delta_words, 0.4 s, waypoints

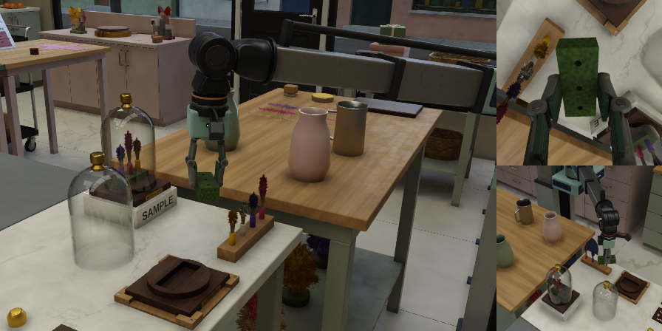R -67 367 908, -4 100 0, -97 -4 -24, 35. Base. Camera 490, 1 35 94, 100 -3 0

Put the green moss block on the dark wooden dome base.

R left 23 down 4 near 84 tipnear 1 cw 20 tipleft 1 close 10 B500500500
